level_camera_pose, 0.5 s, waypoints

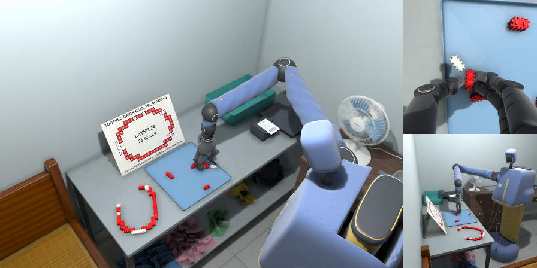R 71 1512 1350, -2 100 -3, -78 -4 -62, 23, tips 0 -23 177, 15 22 178, -15 22 178. Base. Camera 2320, 2 69 72, 100 -3 0
R518878588498600497422496438023t500500500i500500500m500500500 B500500500

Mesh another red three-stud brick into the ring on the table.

R518878588498600497422496438001t500508498i500496500m500494499
